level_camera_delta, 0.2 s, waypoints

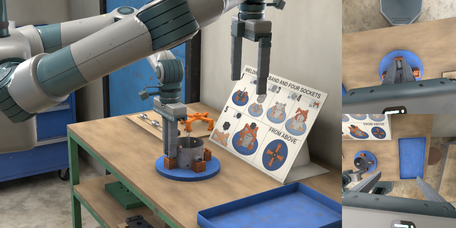R 198 389 1409, 0 100 0, 35 0 -94, 128. L -2 680 1653, 0 100 0, -50 0 87, 20. Camera 751, 0 32 95, 100 0 0

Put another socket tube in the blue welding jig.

R500500500 L500507500500500500480
